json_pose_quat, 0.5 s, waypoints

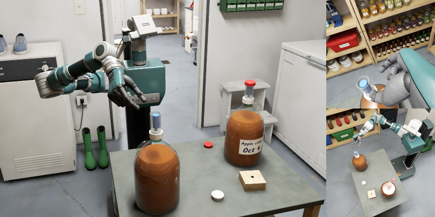R 627 -93 388, 38 64 -67, 86 -51 -1, 27, tips 15 18 124, 15 76 125, 6 44 74, -10 40 66, -21 39 59. Base. Camera 1525 -220 792, -88 20 -43, 23 97 -1
{"arm": {"position": [0.627, -0.093, 0.388], "rotation": [0.204, -0.796, -0.448, -0.352], "gripper": 0.027, "thumb": [0.015, 0.018, 0.124], "index": [0.015, 0.076, 0.125], "middle": [0.006, 0.044, 0.074], "ring": [-0.010, 0.040, 0.066], "little": [-0.021, 0.039, 0.059]}, "base": [0.000, 0.000, 0.000]}

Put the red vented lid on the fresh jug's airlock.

{"arm": {"position": [0.580, -0.075, 0.358], "rotation": [0.224, -0.758, -0.513, -0.335], "gripper": 0.042, "thumb": [0.015, 0.008, 0.124], "index": [0.015, 0.085, 0.125], "ring": [-0.010, 0.040, 0.065]}}
